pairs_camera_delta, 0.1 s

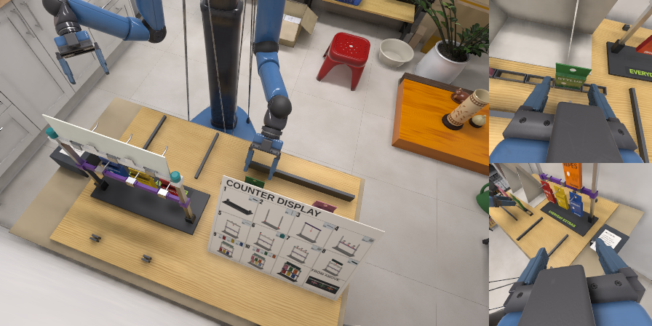R -495 -281 865, 35 92 16, -89 38 -26, 94. L 46 31 909, -30 94 17, -94 -32 12, 74. Base. Camera 1763, 5 -48 -88

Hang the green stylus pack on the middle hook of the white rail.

R: position x=+0 y=+0 z=+0 | L: position x=-1 y=+5 z=+1 | base forward=+0 left=+0 turn_left=+0.0
